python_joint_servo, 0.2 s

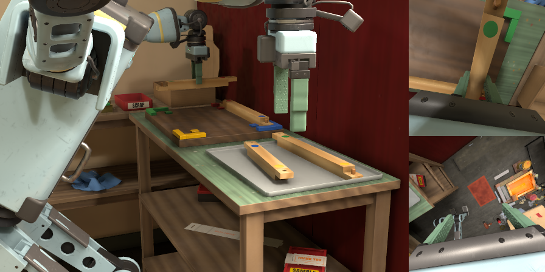R joints 16 117 26 109 117 -88 28, 436 -418 258, 0 0 -100, 0 -100 0, 110. L joints 146 99 -103 82 -95 99 -2, 347 701 141, 1 0 -100, -26 97 0, 32. Torso joints 317. Base. Camera 271 -1186 428, 5 97 -25, 100 -6 -2
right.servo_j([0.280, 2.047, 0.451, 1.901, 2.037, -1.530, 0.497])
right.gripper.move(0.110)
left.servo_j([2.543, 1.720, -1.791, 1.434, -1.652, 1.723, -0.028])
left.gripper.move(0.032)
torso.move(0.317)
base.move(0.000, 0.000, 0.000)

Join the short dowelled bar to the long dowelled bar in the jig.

left.servo_j([2.539, 1.725, -1.781, 1.423, -1.666, 1.725, -0.031])
left.gripper.move(0.019)
